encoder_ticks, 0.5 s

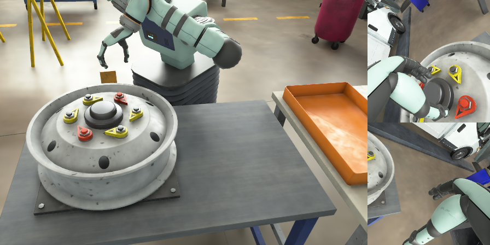R joints 148 66 -78 100 -117 119 -153, 455 -105 469, 0 0 -100, 100 0 0, 81, tips 13 -10 103, 18 89 104, 3 90 105. L joints 94 76 -41 114 120 -106 75, 513 189 322, 0 1 -100, -94 35 0, 55, tips 12 -5 104, 17 -73 105, 3 -73 105. Torso joints 153. Base. Camera 1041 890 783, -61 -48 -63, -64 76 4
3729,2794,1162,3187,712,3402,312,81,13,-10,103,18,89,104,3,90,105,3123,2909,1584,3349,3412,841,2906,55,12,-5,104,17,-73,105,3,-73,105,153,0,0,2048

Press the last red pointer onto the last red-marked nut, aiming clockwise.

done
